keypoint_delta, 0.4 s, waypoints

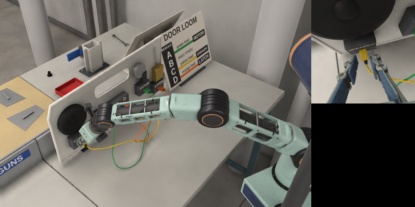R -281 979 904, -43 82 37, 65 0 76, 29. Base. Camera 1113, 0 65 76, 100 0 0

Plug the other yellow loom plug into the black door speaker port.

R540420460480500477520500523
